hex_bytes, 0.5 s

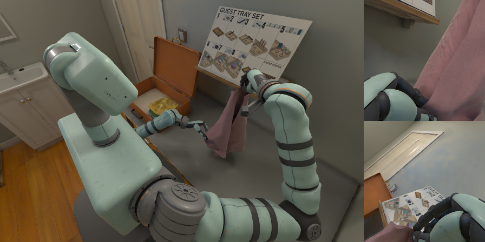R 186 334 468, -6 78 62, -7 -62 78, 0, tips 14 36 102, 19 48 105, 4 44 104. L 77 637 503, 50 44 -74, -85 7 -53, 0, tips 12 -33 106, 18 -44 106, 6 -42 106. Base. Camera 836, -5 72 69, 100 7 0

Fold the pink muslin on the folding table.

6AB70A7CE7F37608D2FFF80080080080080080080080080082E73F4D89A25BD94AFFF800800800800800800800800800800800800
